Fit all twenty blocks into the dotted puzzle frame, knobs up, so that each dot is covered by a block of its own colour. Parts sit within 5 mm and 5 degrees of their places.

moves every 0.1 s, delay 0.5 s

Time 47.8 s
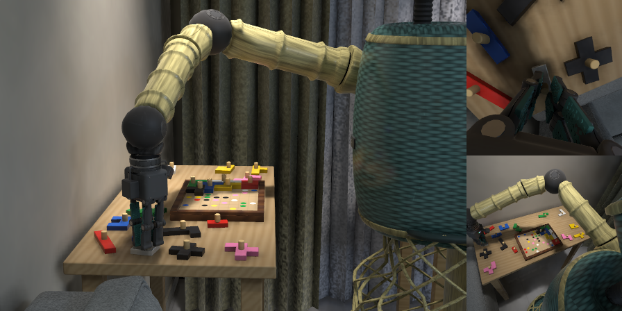C513 R457617572500600500568500426008e486517682

R510477521500517500500e504478523
R516467535500528500500e510462535
R520469546500536500500e514457542
R523479553500541499500e517459544
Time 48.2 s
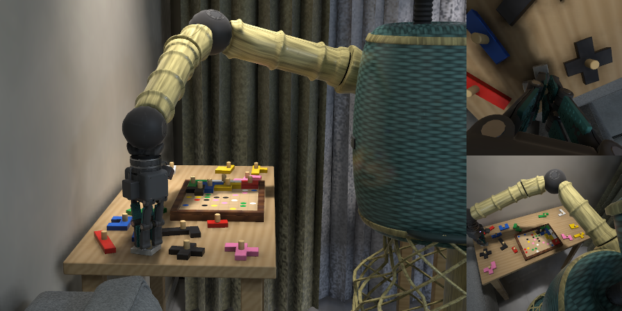C513 R458617573500600500568500426006e486517682

R524490555500544498500e519462542
R525497555501545498500e520465538
R525499555501544499500e522466535
R524499555501544499500e526465534
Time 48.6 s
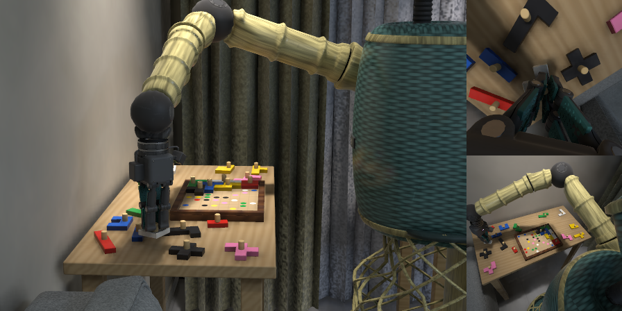C513 R461608582499600500547500411006e488506691

R524499555500544499500e528466531
R524500556500544499500e530466530
R524500556501544499500e532467527
R525500555501544499500e534468524
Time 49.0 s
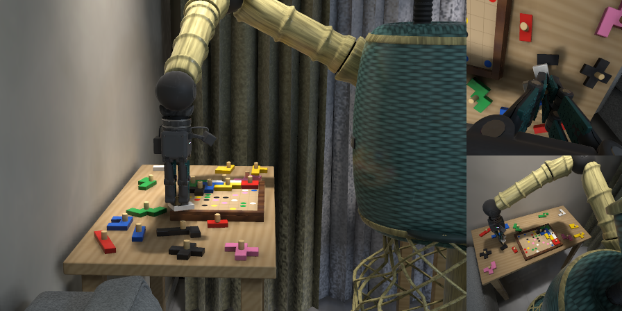C513 R472602605499600500483499401006e497489710

R525499555501544499500e536468521
R524499555501544499500e538469518
R524500555501544499500e539471515
R524500554501543499500e539472512
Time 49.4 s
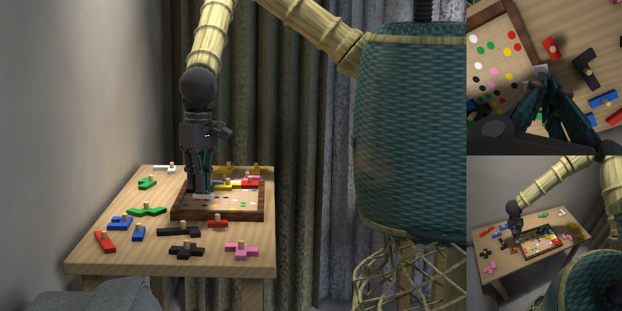C513 R482602630499600499426499433006e509474724

R521501549501539500500e534476507
R517503541501532500500e526481502
R511504526501521499500e516488498
R506503513501511499500e507494497
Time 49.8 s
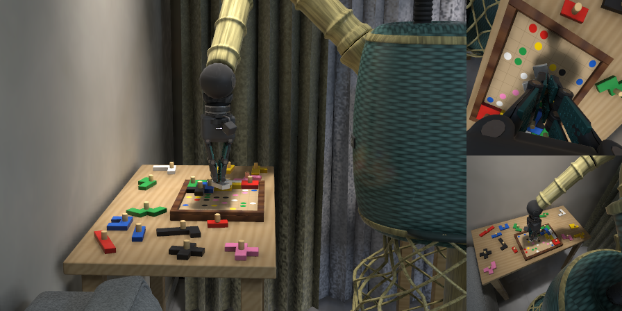C513 R493602654500600499400500494006e525460734

R502501505501505500500e503497497
hold
hold
R500501500500496500500
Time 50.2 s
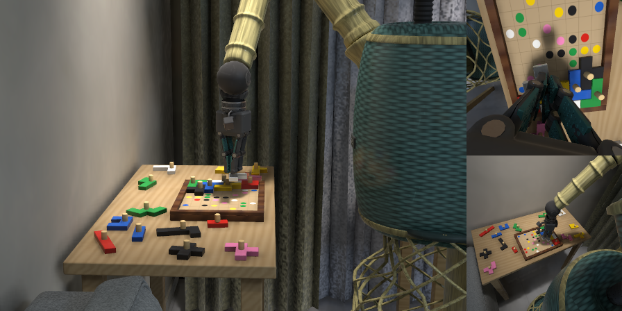C513 R503603675499600499413500550006e540450738

R500503501500493500500
R500505501500494500500
R500506500500496500500
R500508500
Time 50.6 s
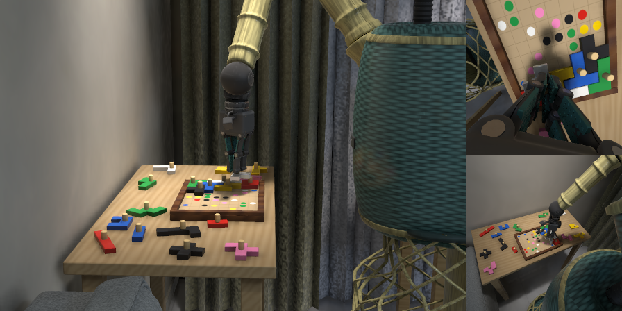C513 R504604679500600500419500559006e542448738

R501511500
R501510500
R500508500
R500507500
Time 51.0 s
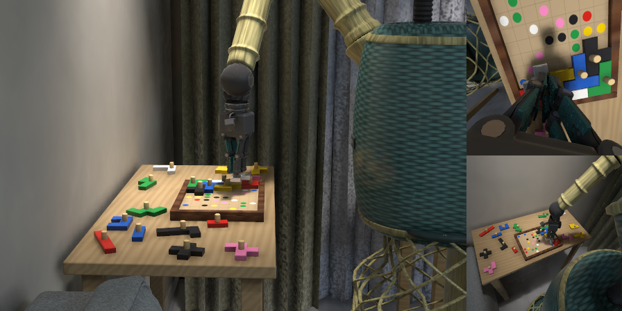C513 R504605679500600500415500553006e541450739

R500506500
R499504500
R499504501
R499503501
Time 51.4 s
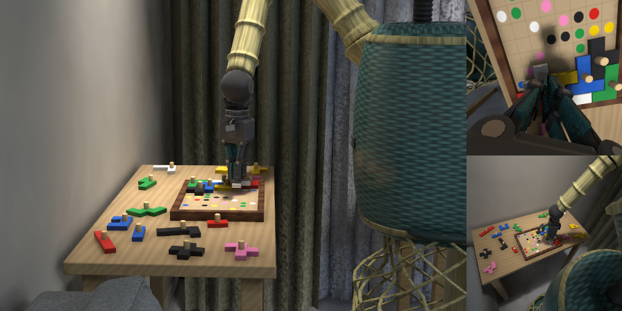C513 R504609679500600500414500552006e538451735

R500502500
hold
hold
R500501500500500500510
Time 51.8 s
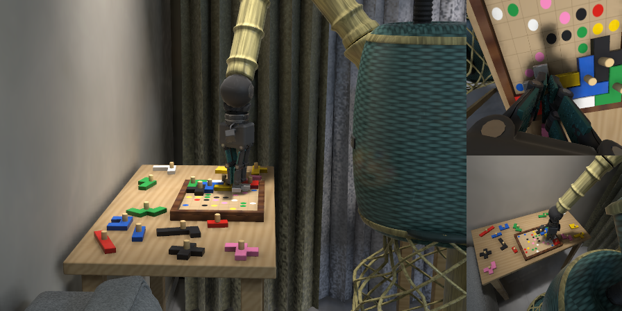C513 R504612680500600500415500552006e535451733

R500501500500500500507
hold
hold
R501496500
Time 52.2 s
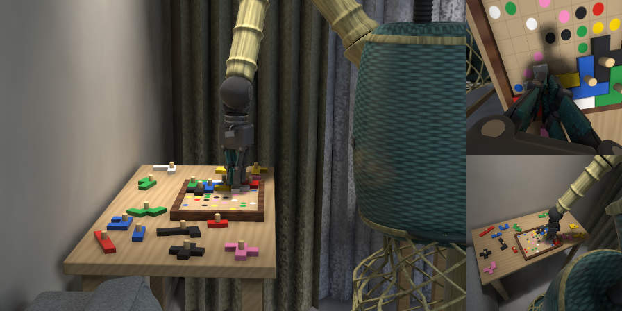C513 R504613680500600500415500552006e535452732

R500491500
R500487500
R499484499e511498517
R496487494500497500515e505501513
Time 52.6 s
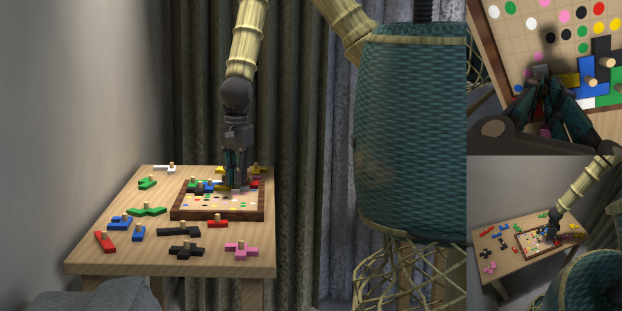C513 R504613680500600500414500552013e534452732

R491494486500493500500
R483500474500488500500
R473501461500482500500
R469500454500478500500e466523487
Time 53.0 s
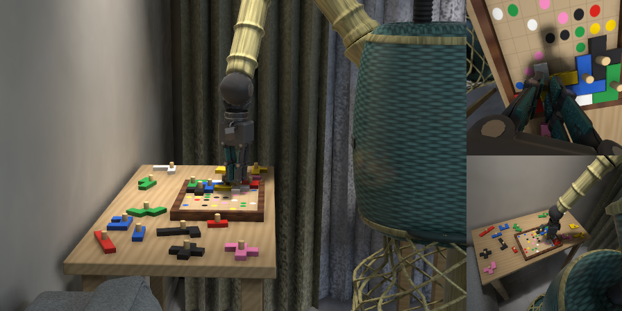C513 R504610680500600500414500552013e537451735

R467500451500476500500
R466500450499476500500
R466500449499476500500
R466500449499476501500e469528478
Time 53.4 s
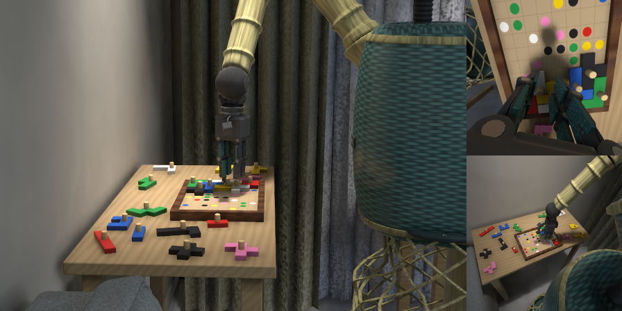C513 R500606674500600500409500542028e535453736

R465500450499476501500e470529477
R465500450500476501500e471530475
R466501450500476501500
R466501450499476501500
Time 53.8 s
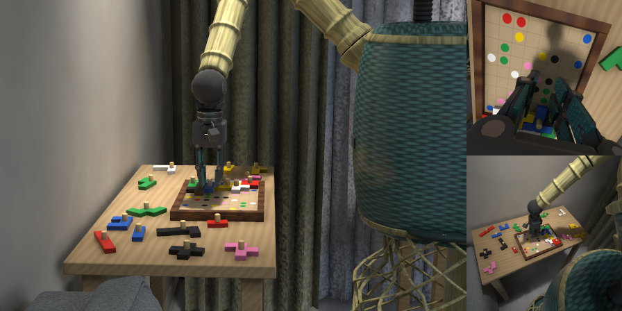C513 R485606653500600501400500508028e520463729

R466501450499476501500
R468503453499477501500e479532469
R472507458499480501500e481532472
R479508470499485501500
